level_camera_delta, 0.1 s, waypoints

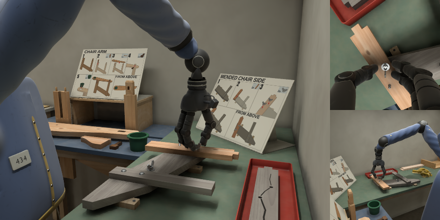R 100 292 870, 1 100 3, -83 2 -56, 34, tips 0 -29 176, 15 27 178, -15 27 178. Base. Camera 1175, 0 21 98, 100 1 0

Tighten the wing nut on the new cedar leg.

R500500500500500500501t500500500i500501500m500500500 B500500500
